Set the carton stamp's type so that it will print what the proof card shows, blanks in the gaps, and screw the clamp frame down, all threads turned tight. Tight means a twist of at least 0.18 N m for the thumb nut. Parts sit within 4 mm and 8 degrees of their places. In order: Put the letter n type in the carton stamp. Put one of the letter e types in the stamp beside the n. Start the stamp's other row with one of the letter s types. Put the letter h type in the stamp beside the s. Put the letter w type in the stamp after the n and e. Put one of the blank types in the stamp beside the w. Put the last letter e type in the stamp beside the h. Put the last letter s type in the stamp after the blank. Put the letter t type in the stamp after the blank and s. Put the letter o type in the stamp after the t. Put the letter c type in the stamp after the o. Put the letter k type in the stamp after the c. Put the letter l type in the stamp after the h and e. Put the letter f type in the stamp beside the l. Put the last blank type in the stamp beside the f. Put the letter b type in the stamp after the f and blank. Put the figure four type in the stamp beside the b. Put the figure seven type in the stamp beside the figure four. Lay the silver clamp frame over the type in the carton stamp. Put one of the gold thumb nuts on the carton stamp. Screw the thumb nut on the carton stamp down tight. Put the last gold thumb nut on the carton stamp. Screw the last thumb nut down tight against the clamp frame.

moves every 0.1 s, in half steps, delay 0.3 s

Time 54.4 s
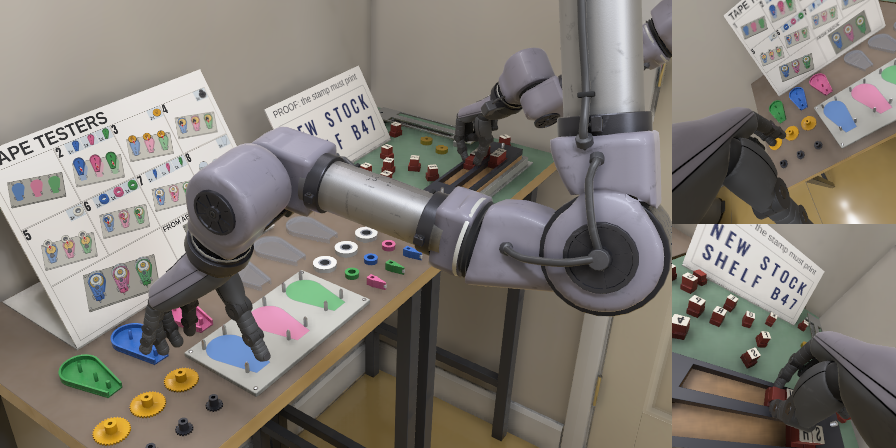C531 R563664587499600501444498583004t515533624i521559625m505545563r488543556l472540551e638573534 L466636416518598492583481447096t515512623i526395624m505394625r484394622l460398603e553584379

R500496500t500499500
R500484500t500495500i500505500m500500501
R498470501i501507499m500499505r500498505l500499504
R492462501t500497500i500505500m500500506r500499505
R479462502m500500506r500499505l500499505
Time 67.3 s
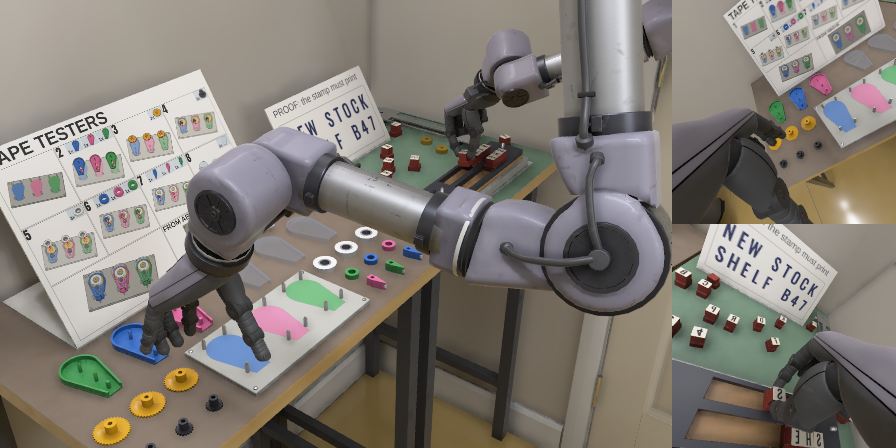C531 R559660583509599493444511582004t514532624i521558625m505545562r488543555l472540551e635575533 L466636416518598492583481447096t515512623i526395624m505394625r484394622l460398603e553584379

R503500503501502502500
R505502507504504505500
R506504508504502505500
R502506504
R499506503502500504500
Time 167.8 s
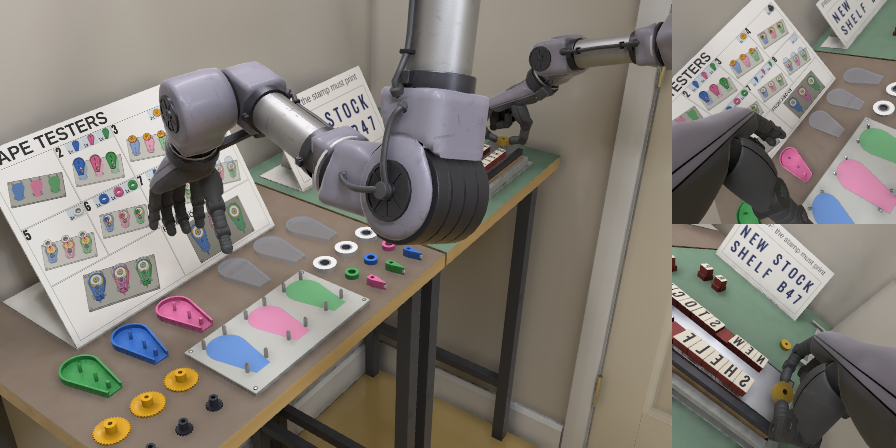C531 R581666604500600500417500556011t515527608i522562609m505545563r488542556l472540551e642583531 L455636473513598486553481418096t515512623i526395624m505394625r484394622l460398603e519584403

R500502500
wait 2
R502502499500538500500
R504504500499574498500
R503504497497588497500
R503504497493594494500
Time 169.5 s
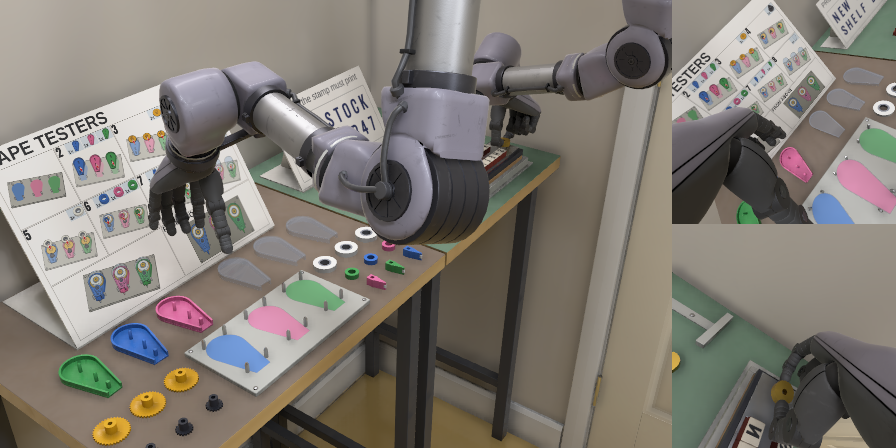C531 R582666603492599492575511566012t515527608i522563609m505545563r488542556l472540551e611592524 L455636473513598486553481418096t515512623i526395624m505394625r484394622l460398603e519584403

R494502496499606492500
R495500498496606491500
R495500498494586492500
R497500499496542495500
R499500498497512499500
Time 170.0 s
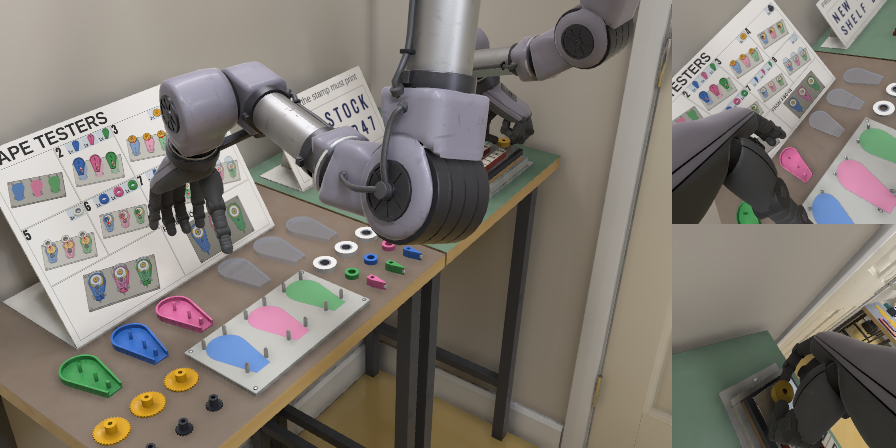C531 R582667603494600502596507473012t515527608i522563609m505545563r488542556l472540551e596589541 L455636473513598486553481418096t515512623i526395624m505394625r484394622l460398603e519584403

Rt501503499r500501500l500501499
Rt501501500i500496499m500500501r500500501l500500501
Ri500498499l500500501
R499500498t500501500i500499500m500500499r500499500
R500498500501480502500t500500499i500501500m500500499r500500499l500500499
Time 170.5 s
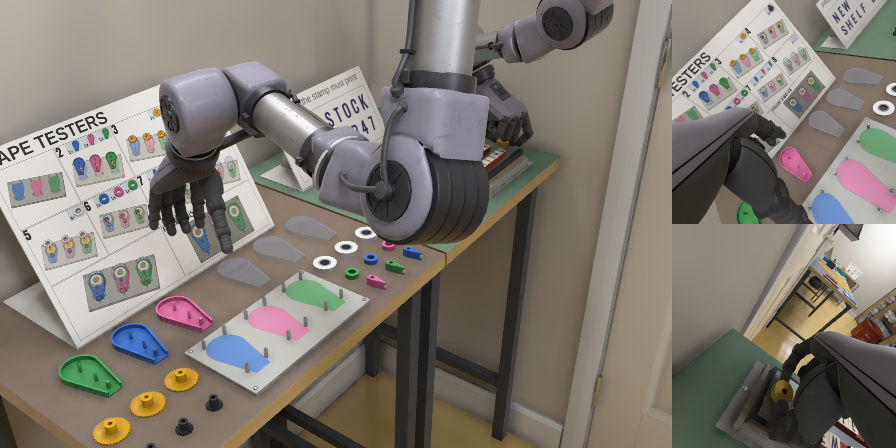C531 R581666603498600501578502438011t515527608i522562610m505545563r488543556l472540551e592586551 L455636473513598486553481418096t515512623i526395624m505394625r484394622l460398603e519584403

R502498499502438506500t500499500
R504500498504406509500i500501499
R504500498502398510500t500498500
R503500503499392509500t500495500i501504500
R502500504500394504500t500496500
R502500504502394504500t500499500i500504500m500500502r500499502l500499502
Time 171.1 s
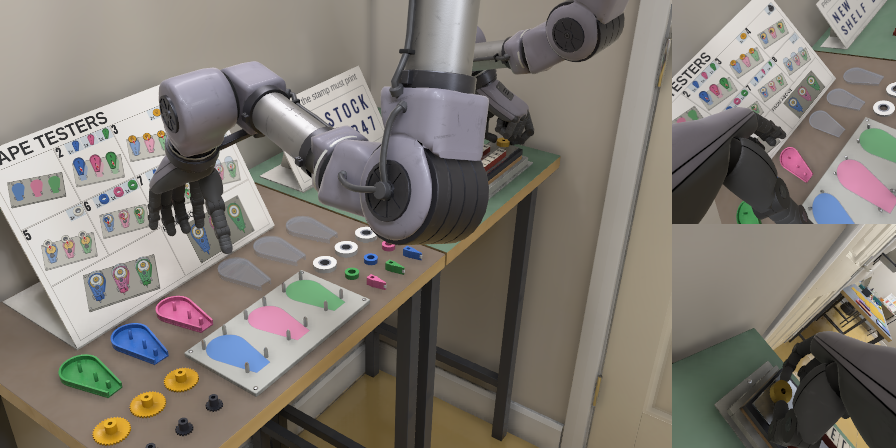C531 R582666602494600500596506473014t516526608i522564610m505545563r488542556l472540551e596589542 L454636473513598486553481418096t515512623i526395624m505394625r484394622l460398603e519584403

R503500503501396502500m500499506r500499505l500499504
R502498506503394501500m500498507r500498506l500499505
R500498506504394500500m500499507r500499506l500499505
R500500504507396501500m500500505r500499505l500499504
R500500504508394503500m500501504
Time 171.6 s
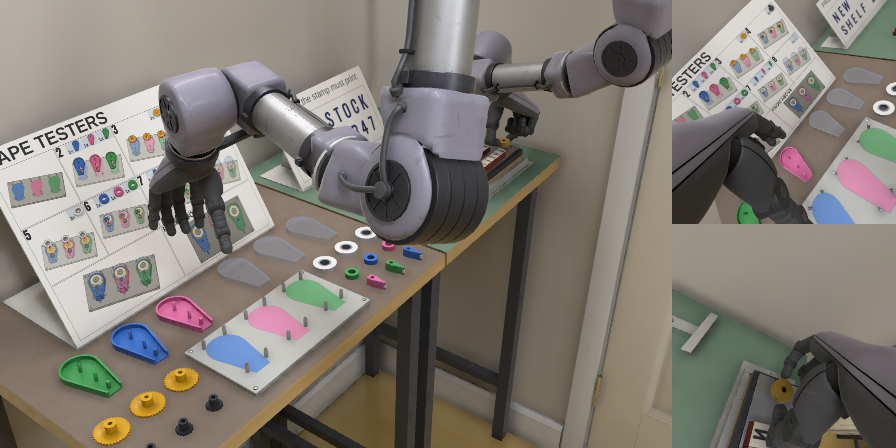C531 R582666603494599490573511567019t516523608i523569609m505544565r488541558l473539553e610592525 L455636473513598486553481418096t515512623i526395624m505394625r484394622l460398603e519584403

R499498503510396504500
R499498503511400506500r500500501l500500501
R499500503509406507500
R499498503508412508500
R497498503506416508500
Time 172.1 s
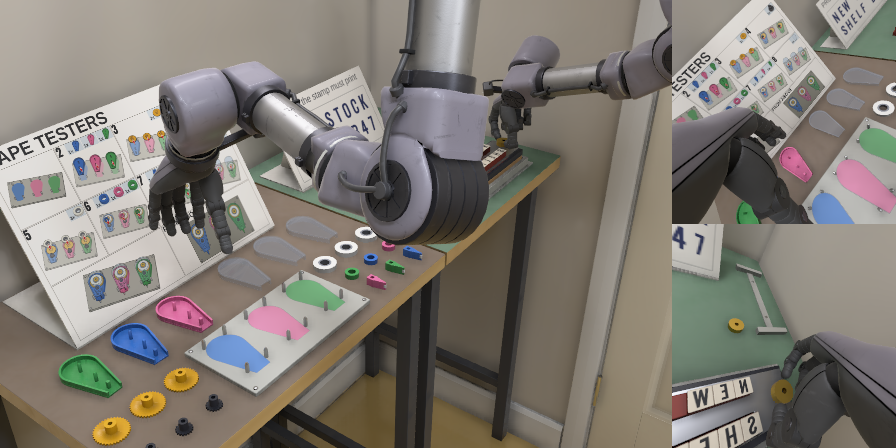C531 R582666604503600494483506598019t516523608i523570609m505544574r489540565l473538559e629589519 L455636473513598486553481418096t515512623i526395624m505394625r484394622l460398603e519584403

R499498503503440507500
R499496503500474506500
hold
hold
hold
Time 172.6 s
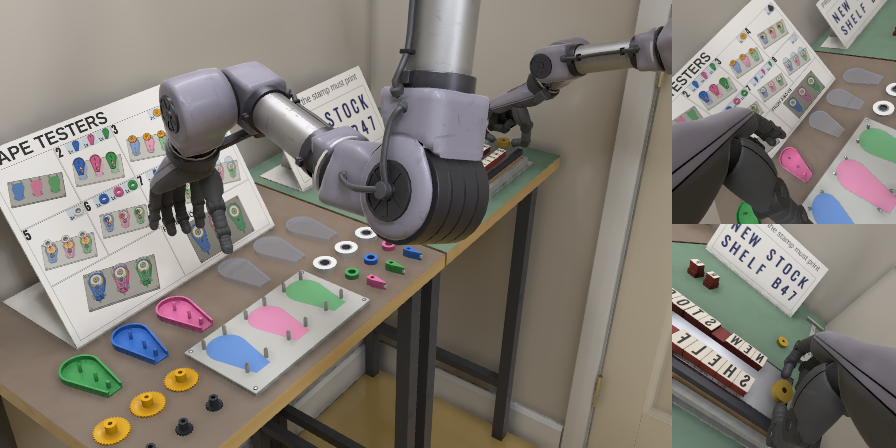C531 R582666605499600502419498558019t516523608i523570609m505544574r489540566l473538560e642584529 L455636473513598486553481418096t515512623i526395624m505394625r484394622l460398603e519584403

R500502500t500504500i500496500
Rt500505500i500495500
R498502501i500495500
Ri500495500
Rt500497500i500495500
R500500500t500498500i500499500
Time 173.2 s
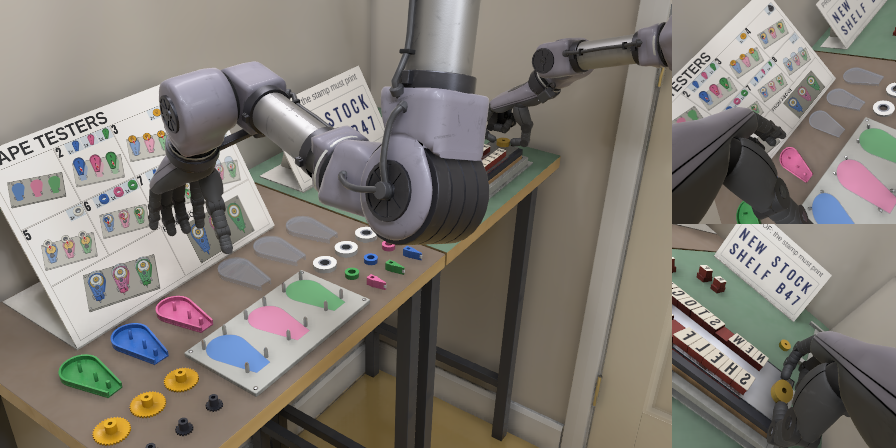C531 R582666604497600501418497557014t516526608i523566609m505544574r489540566l473538560e643583530 L455636473513598486553481418096t515512623i526395624m505394625r484394622l460398603e519584403

Rt500502499i500498498m500500499r500500499l500500499
R502500499500506500500t501506498i500496497m500500497r500500497l500500497
R502500499498534496500
R502500499495564493500t500505499i499494498m500500497r500500497l500500498
R501500497495580493500m500500497r500500497l500500498
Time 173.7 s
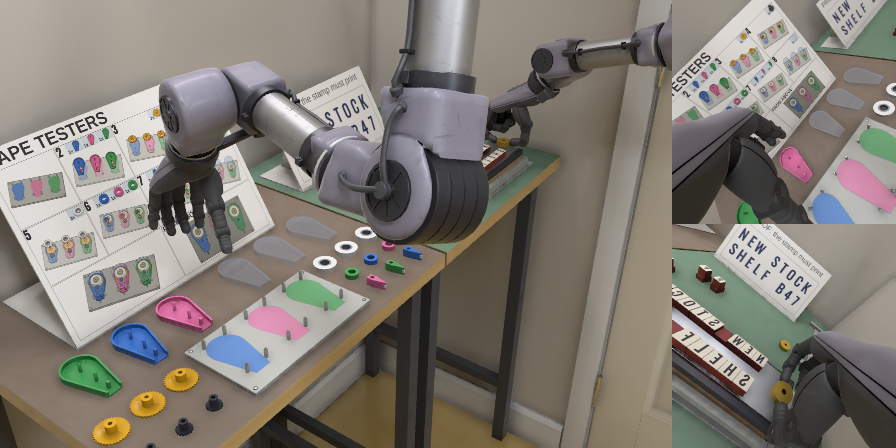C531 R581666605497600501418497557013t516525608i522563610m505544574r489540566l473538559e643583531 L454636473513598486553481418096t515512623i526395624m505394625r484394622l460398603e519584403

R501500497493588494500t501505499m500500497r500500497l500500498
R503502497491596495500m500500497r500500497l500500498
R501502497491604495500m500500497r500501497l500501498
R500502496491606495500
R500502496493604499500m500500497r500501498l500501498
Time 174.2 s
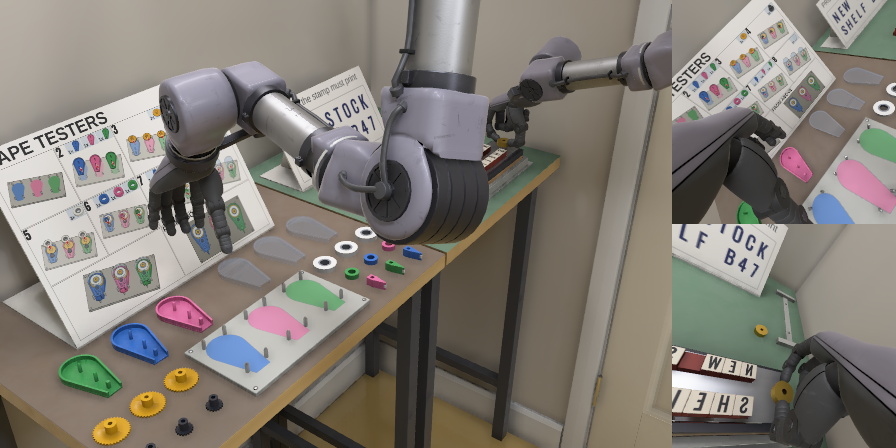C531 R582666604501600496462504592011t514527608i522562609m505544569r489540561l473538555e634588521 L455636473513598486553481418096t515512623i526395624m505394625r484394622l460398603e519584403

R500502496496606500500
R498502494497608499500
R498502494497608497500m500501498r500501499l500501499
R496502495498604496500
R496502495500606496500
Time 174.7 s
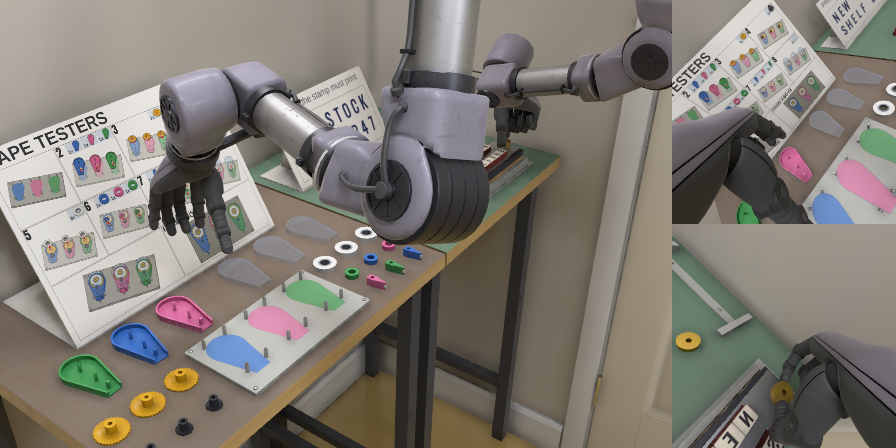C531 R583666603494599491556511582011t515527608i522562609m505544564r488541557l473539552e616592522 L455636473513598486553481418096t515512623i526395624m505394625r484394622l460398603e519584403

R494502496500606494500
R492502497499604492500
R493502499496604491500
R494502500494592492500
R496500500495552493500
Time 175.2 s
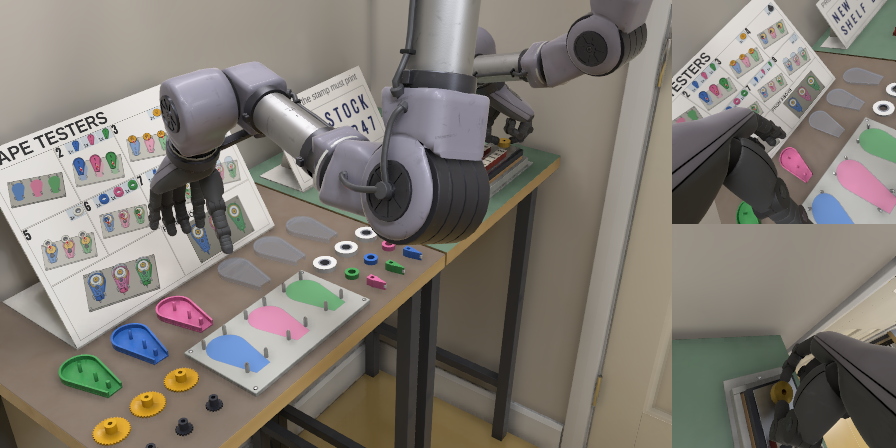C531 R582666603491600499600509496011t515527608i522562609m505545562r488542556l472540551e599591536 L455636473513598486553481418096t515512623i526395624m505394625r484394622l460398603e519584403

hold
hold
hold
R499500498500502500500t501503499i499496498r500501500
R499498498501494502500t500501500i500499500r500501500
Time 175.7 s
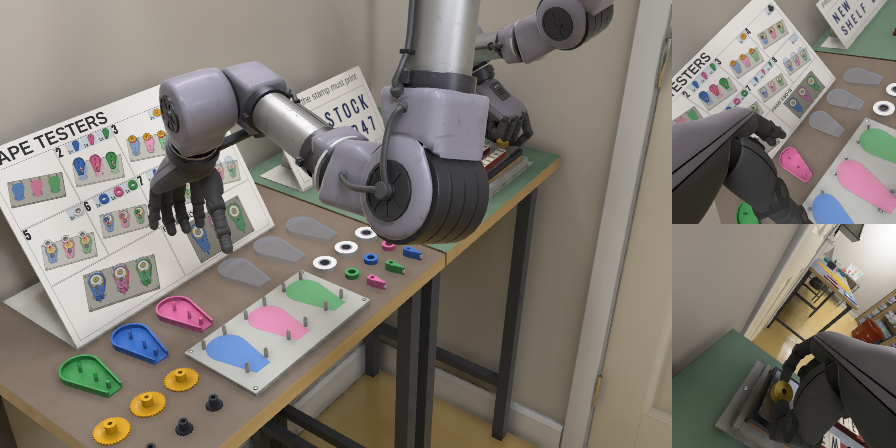C531 R581666603498600501579502438011t515528608i522562610m505545562r488542556l472540551e592586550 L455636473513598486553481418096t515512623i526395624m505394625r484394622l460398603e519584403

R502498499502456506500t500499500i500501500r500499500
R504500498501416508500r500499500
R504500498501396508500t500499500i500501500
R503500501501394508500t500498500i500501500
R503500503500396506500t500496500i501504500
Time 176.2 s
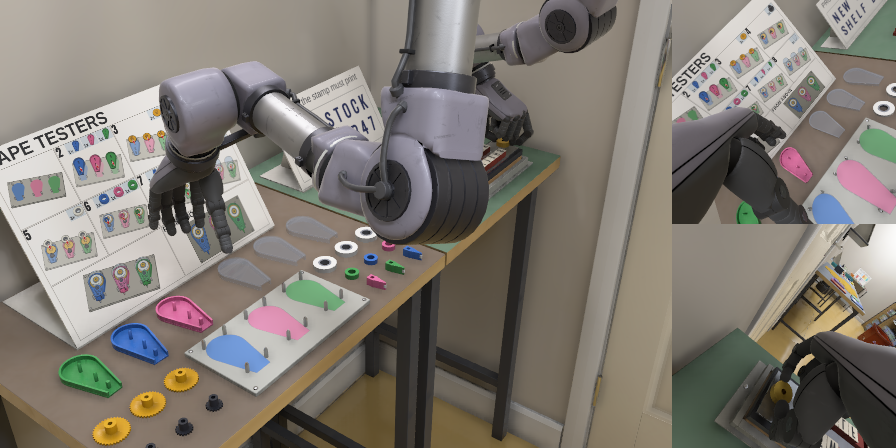C531 R581666603496600501586504449012t515527608i522563610m505545562r488543556l472540551e594587547 L455636473513598486553481418096t515512623i526395624m505394625r484394622l460398603e519584403

R504500505500396504500
R502500506500394504500t500499500i500504500m500499502r500500502l500499501
R502500504501394502500m500499506r500499505l500499504
R502500504504394500500r500499505l501498505
R500500504507394501500m500500506r500499506l500499505
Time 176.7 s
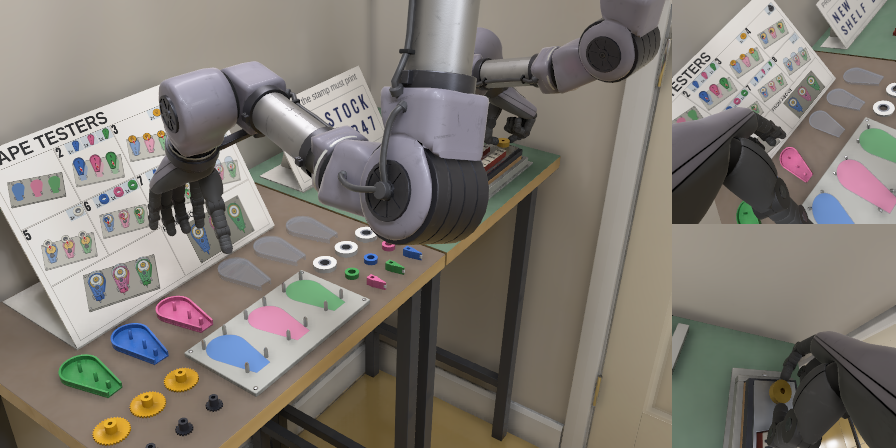C531 R582666603492599493589511544018t515523608i523567610m505545562r488542556l472540551e606592528 L454636473513598486553481418096t515512623i526395624m505394625r484394622l460398603e519584403

R500500504507392501500m500500506r500499505l500499504
R500498504510396502500
R497498503511398506500m500500503r500500502
R499498503509404507500l500500501
R499498503508408510500
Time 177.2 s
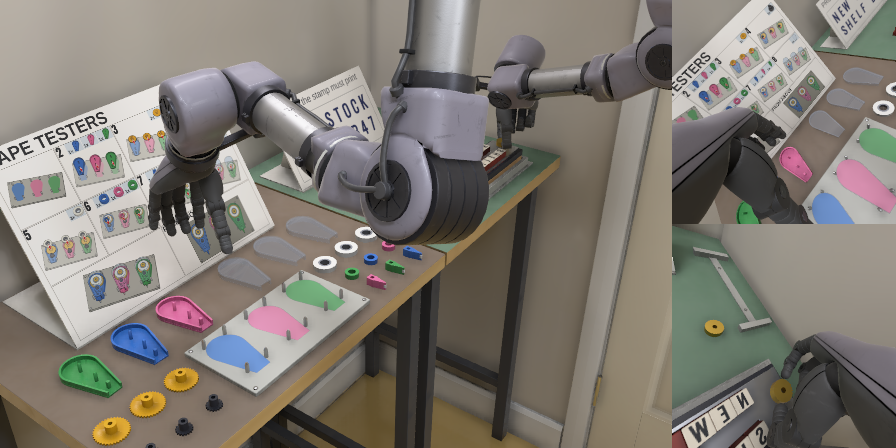C531 R583666603501600491511509599019t515523608i523570610m505544571r489540564l473538558e624591519 L455636473513598486553481418096t515512623i526395624m505394625r484394622l460398603e519584403

R500498504506414510500
R499498503506428508500
R497498503502462506500
R498498501
R500498500499498503500
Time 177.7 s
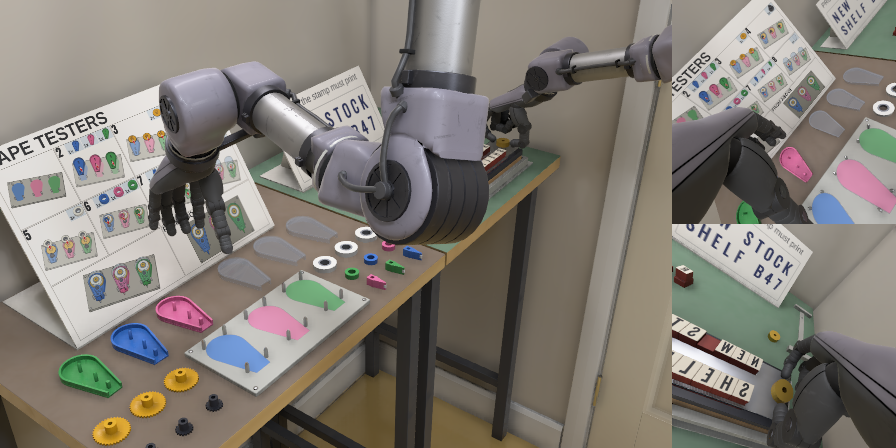C531 R582666604500600500428500570019t515523608i523570610m505544574r489540566l473537560e640585526 L455636473513598486553481418096t515512623i526395624m505394625r484394622l460398603e519584403

R500500500
hold
Rt501502501i500497500
R500502500t500505501i499494500
R500502500
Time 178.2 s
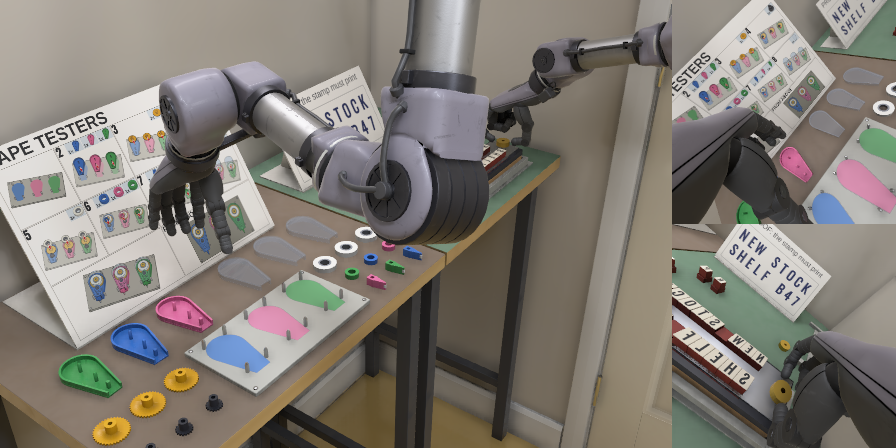C531 R582666605497600501417497556019t515523608i523570610m505544574r489540566l473537560e643583530 L455636473513598486553481418096t515512623i526395624m505394625r484394622l460398603e519584403

Rt500503500i500494500
Rt500497499i500499499
Rt501500499i500497498r500500499l500500499
Rt501503498i500495497m500500497r500500497l500500498
Rt501505498i500494497l500500497
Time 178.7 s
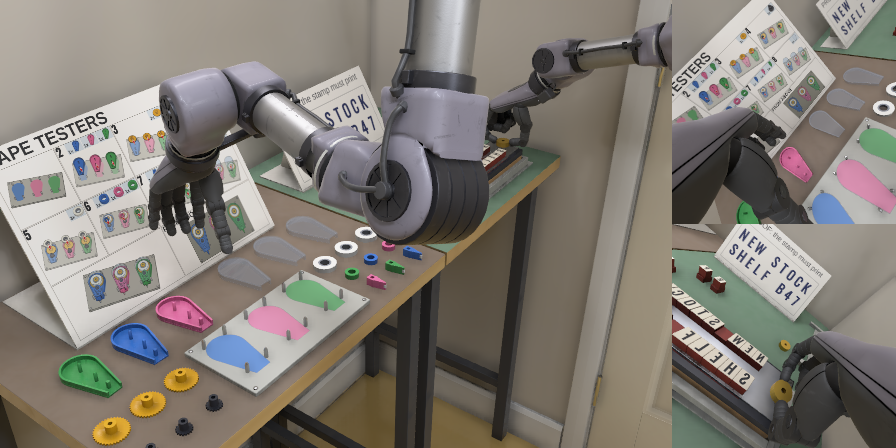C531 R582666605497600501418497557013t515526609i522563610m505544574r489540566l473537560e643583531 L455636473513598486553481418096t515512623i526395624m505394625r484394622l460398603e519584403

R502500499499510498500t500505499i499493498m500500497r500500497
R502500499496540495500t500505499m500500497r500500497l500500498
R501500497495568493500m500500497l500500498
R501502497494584492500m500500497r500500497l500500498
R503502497492592492500m500500497l500500498
R503502497493598494500m500500497r500501497l500501498
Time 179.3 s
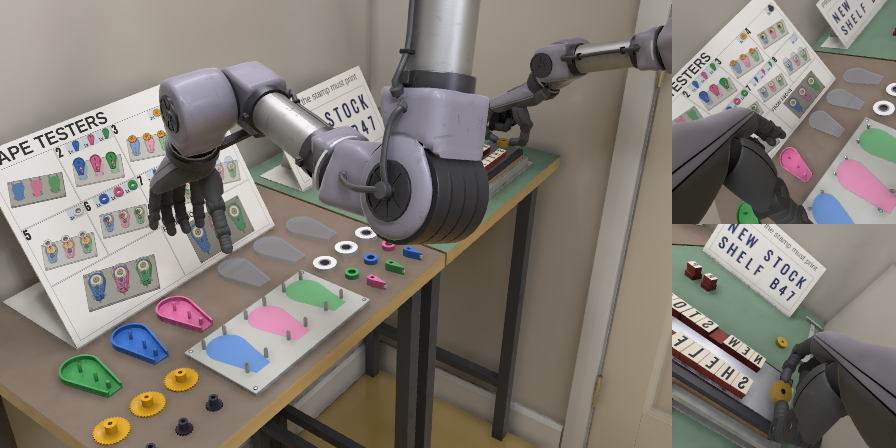C531 R582666605499600500426499567011t515527608i522562610m505544570r489540562l473537556e641584528 L455636473513598486553481418096t515512623i526395624m505394625r484394622l460398603e519584403

R501502497491602495500
R500502496492604497500t502506498m500500497r500501498l500501498
R500502496495604498500
R500504494496606500500
R498504494497604499500m500501499r500501499l500501499
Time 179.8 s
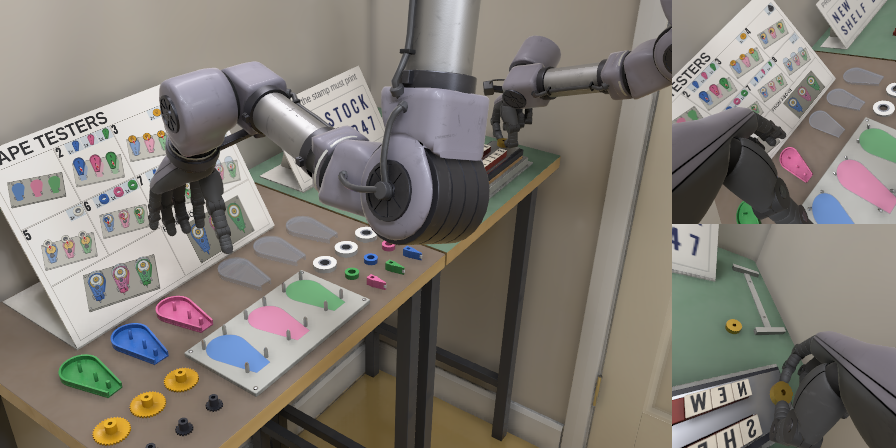C531 R583666604500600492504508600011t514527608i522562610m505544565r488541557l473538553e626590519 L455636473513598486553481418096t515512623i526395624m505394625r484394622l460398603e519584403

R496504495499604498500
R494504496499606498500
R494502496500606496500
R492502497499606492500
R493502499496606491500
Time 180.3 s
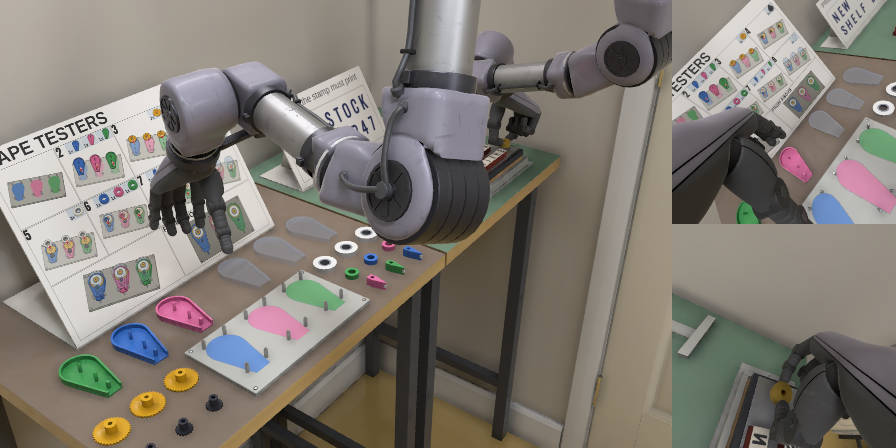C531 R583666603491599494586511550011t514527608i522562610m505545563r488542556l472540551e608592527 L455636473513598486553481418096t515512623i526395624m505394625r484394622l460398603e519584403

R493502499496606491500
R496502500496586491500
R496502500496542495500
hold
R499502498498502501500
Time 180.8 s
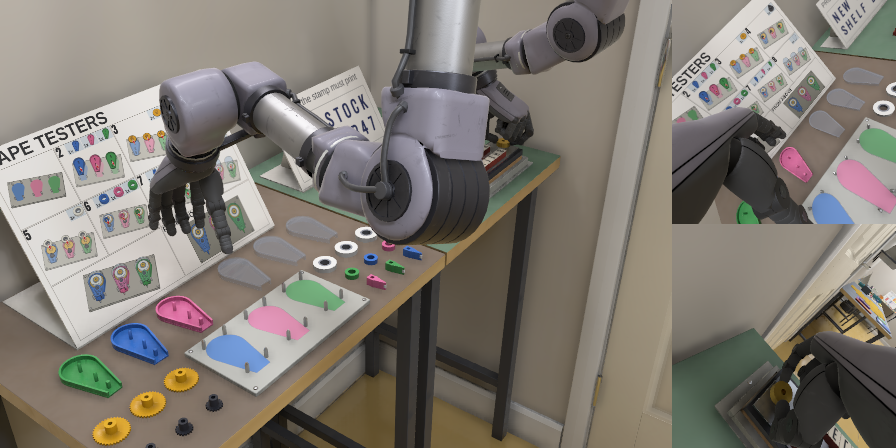C531 R582666603496600502589505454011t514528608i522562610m505545562r488543556l472540551e594588546 L455636473513598486553481418096t515512623i526395624m505394625r484394622l460398603e519584403

hold
hold
R500500500t501502499i499496498
R500500500498492501500t500501500i500499500
R502500499500456506500t500499500i500501500
R504500498502416510500
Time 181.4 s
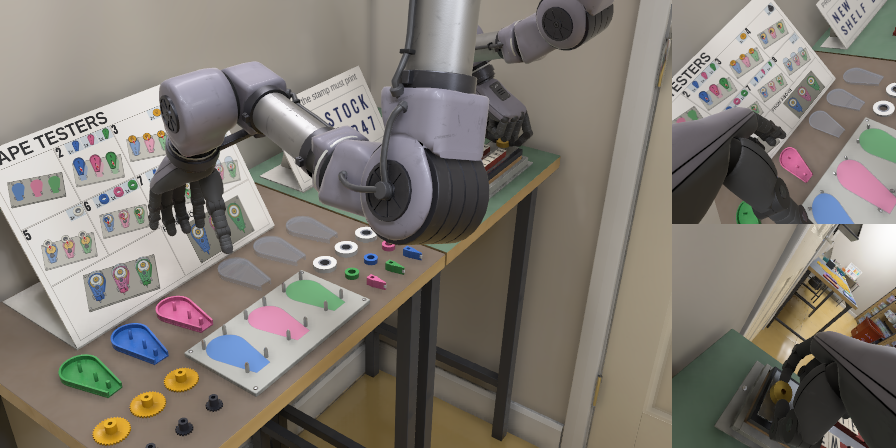C531 R581666603499600501578502438011t515528608i522562610m505545562r488543556l472540551e592586550 L455636473513598486553481418096t515512623i526395624m505394625r484394622l460398603e519584403

R504500498502398510500t500498500i500501500
R503500501501394508500i500501500
R503500503500394506500t500495500i501504500
R503500503500394504500t500497500i500505499m500499505r500498504l500499504
R502500504499394503500t500499500m500499506r500497506l501498505
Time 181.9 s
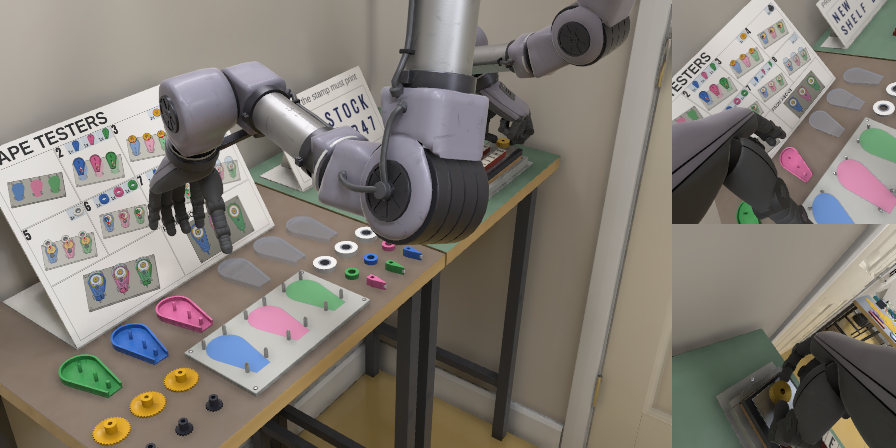C531 R582666602492600499599508486013t515526608i522564611m505545562r488543556l472540551e597590539 L454636473513598486553481418096t515512623i526395624m505394625r484394622l460398603e519584403

R502500504501392502500m500500506r500498506l501498505
R502500504504392500500m500500506r500500506l500499504
R502500504506394500500t501500501m500500505l500500503
R499500503507394501500m500500504r500500503
R500498504508394503500m500500502l500500501
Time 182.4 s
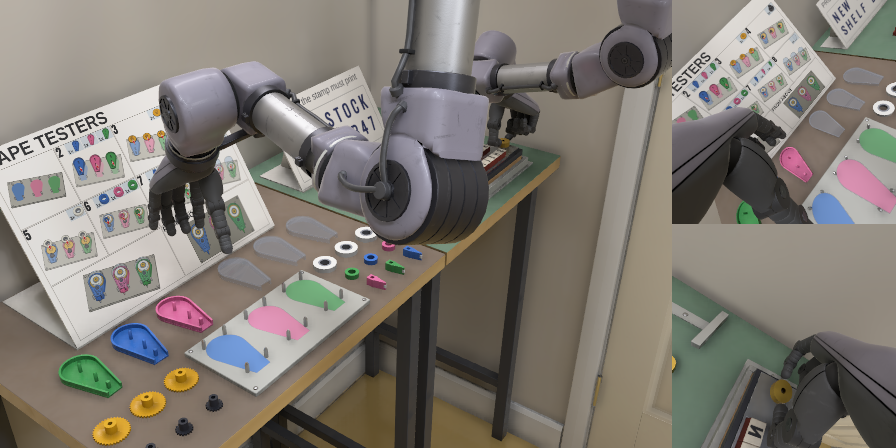C531 R582666603495599489565512575019t515523608i523569610m505544568r489540561l473538556e612592523 L454636473513598486553481418096t515512623i526395624m505394625r484394622l460398603e519584403

R499498503509398507500l500500501
R497500503510402509500
R499500503508412508500
R500498504506414508500
R499498503504428509500
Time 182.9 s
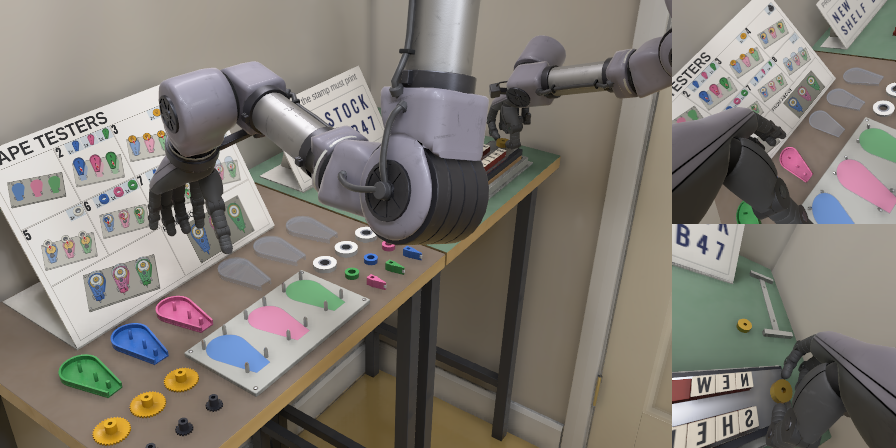C531 R582666604503600495471506596019t516523609i523569610m505544574r489540566l473537559e631589520 L455636473513598486553481418096t515512623i526395624m505394625r484394622l460398603e519584403

R499496503503460507500
hold
R497500499
hold
Rt500502500i500497500
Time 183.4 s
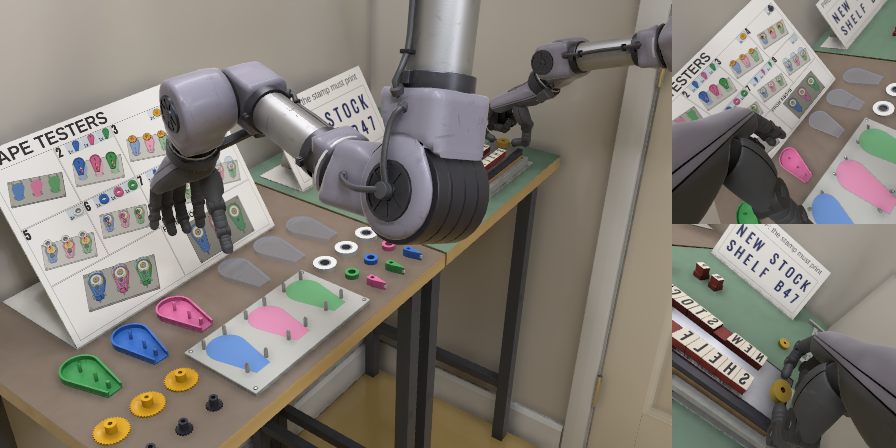C531 R582666605498600501418498557019t516523609i523569610m505544574r489540566l473537560e643583530 L455636473513598486553481418096t515512623i526395624m505394625r484394622l460398603e519584403

R500502500500498500500t500505500i500495500
R500504500i500495500
Ri500495500
Rt500497500i500495500
Rt500498499i500499499
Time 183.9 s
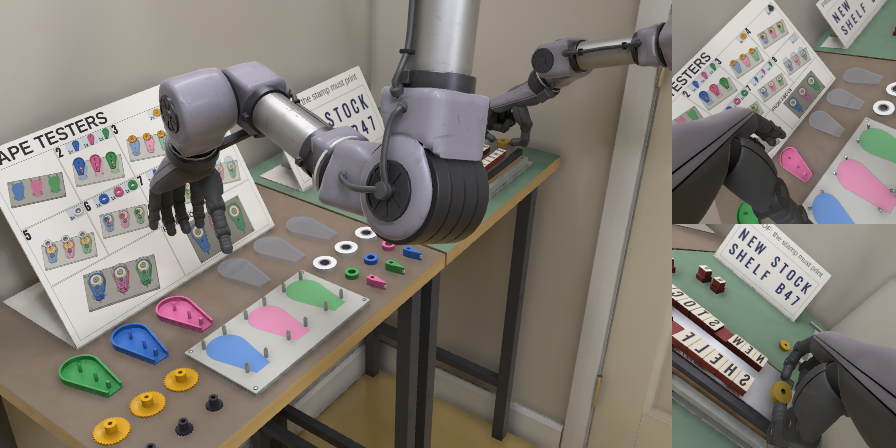C531 R581666604497600501418497556015t516525609i523567610m505544574r489540566l473537560e643583530 L455636473513598486553481418096t515512623i526395624m505394625r484394622l460398603e519584403

Rt500502498i500498498m500500499r500500499l500500499
Rt500505498i500496497m500500497r500500497l500500497
R502500499499510498500t500502500i500497499
R502500499497542497500t500502500i500496499m500500497r500500497l500500497
R504500498495570493500m500500497r500500497
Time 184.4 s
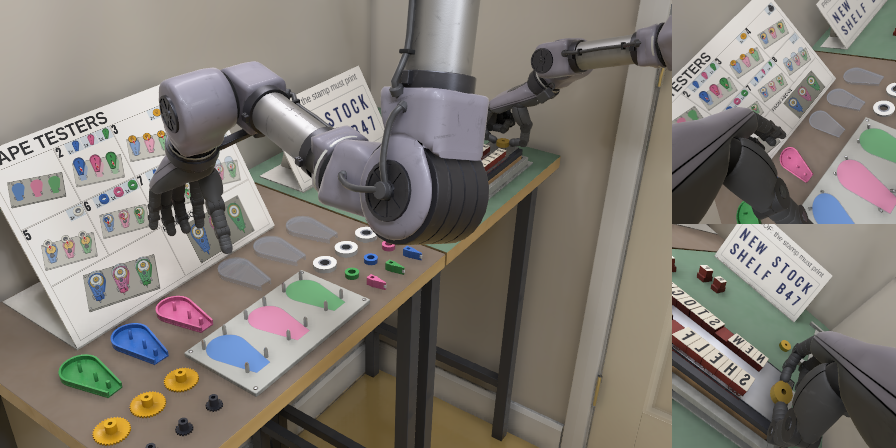C531 R581667605497600501417497556013t516525608i522563609m505544574r489540566l473537559e643583531 L454636473513598486553481418096t515512623i526395624m505394625r484394622l460398603e519584403

R503500497494584492500t501503499m500500497r500500497l500500498
R502500499492590492500i500496498m500500497r500501497l500501498
R501502497493596494500t501504499i499495498m500500497l500501498
R501502497494602496500t501505498i499494498m500500497r500501498l500501498
R500502496492604497500m500500497r500501498l500501498
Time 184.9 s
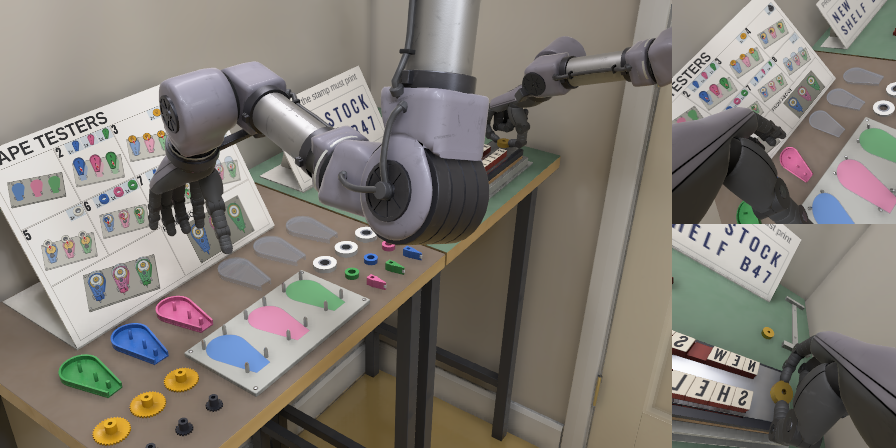C531 R582666604501600497451503587012t515527608i522562609m505544569r489540561l473538555e636587522 L455636473513598486553481418096t515512623i526395624m505394625r484394622l460398603e519584403

R500502496493606499500r500501498
R498502494496604500500m500501498l500501499
R498502494497604499500
R496504495499604498500r500501499l500501499
R496504495498606496500
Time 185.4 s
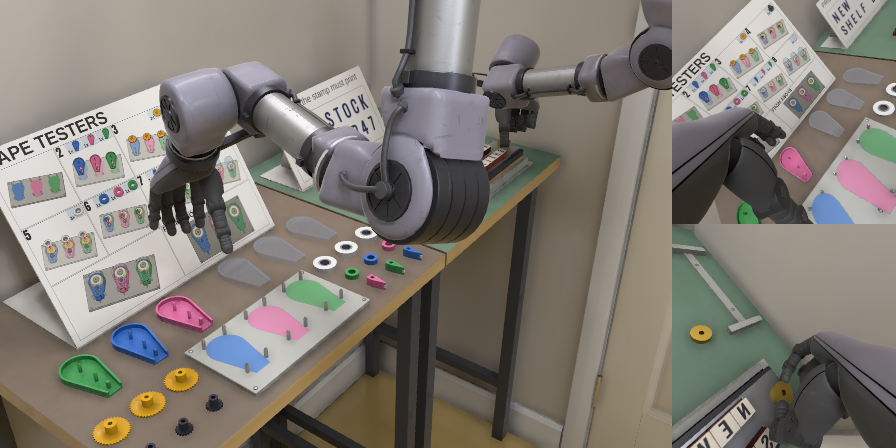C531 R583666603496599490543511589011t515527608i522562609m505544564r488542557l472539552e618592521 L455636473513598486553481418096t515512623i526395624m505394625r484394622l460398603e519584403

R494504496500604494500
R494502496499604492500
R492502497499606492500
R493504499496606491500
R493502499494588492500
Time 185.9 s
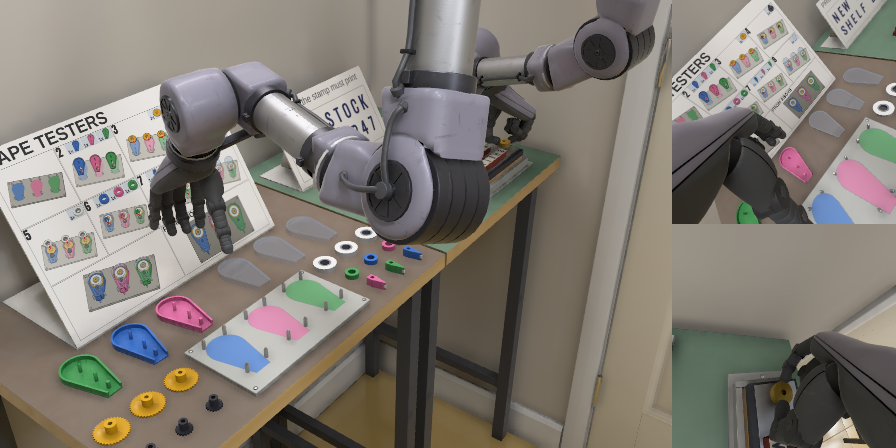C531 R582666603491600498599509513011t515527608i522563610m505545563r488543556l472540551e601591533 L455636473513598486553481418096t515512623i526395624m505394625r484394622l460398603e519584403

R496502500496542495500
hold
hold
hold
R498500496t501502500i500496498
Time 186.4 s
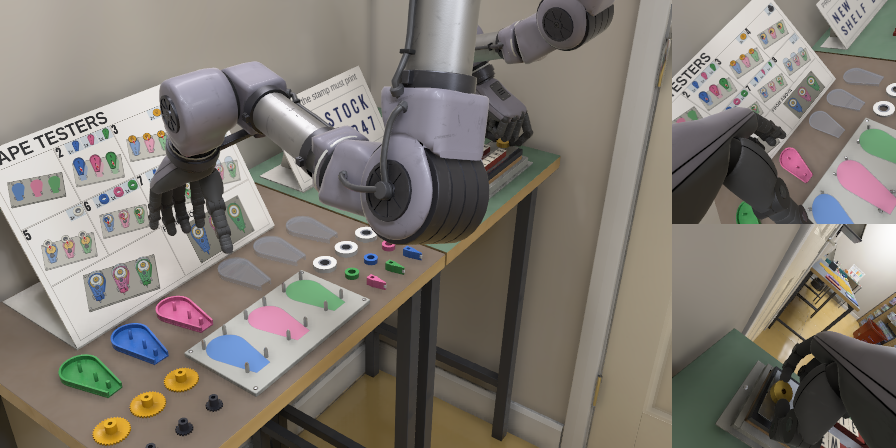C531 R581666603498600501579502438011t515528607i522563610m505545563r488543556l472540551e592586550 L455636473513598486553481418096t515512623i526395624m505394625r484394622l460398603e519584403

R499500498500494500500t500501500i500499500
R501500497500456504500t500499500i500501500
R504500498502416510500i500501500
R504500498502398510500t500498500i500501500
R505500502501394508500t500498500i500501500
R503500503499392507500t500496500i501504500
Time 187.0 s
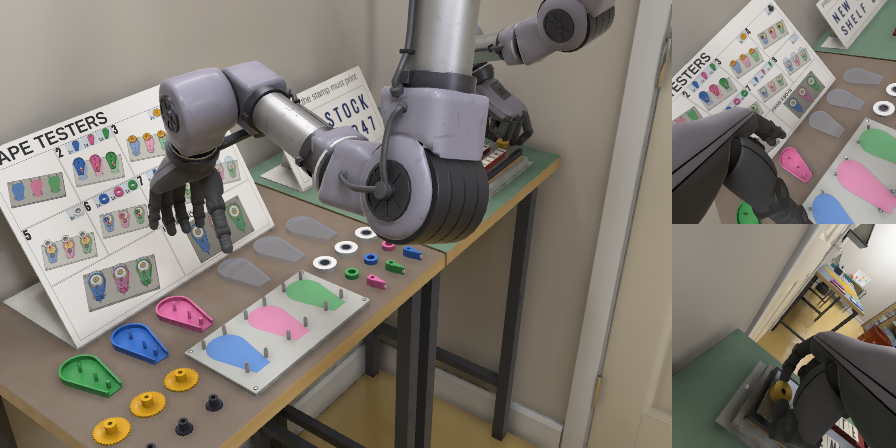C531 R581666603497600501586503450012t515528607i522564611m505545563r488543556l472540551e593587547 L454636473513598486553481418096t515512623i526395624m505394625r484394622l460398603e519584403

R503500503500392504500t500497500m500500501
R502500504502392504500t500499500i500504499m500499505r500498505l500499504
R502500504501392502500t500500501i500502499m500498507r500497506
R502498506503396501500m500499507r500498507l500499504
R500498504506396500500m500500506r500499505l500499504
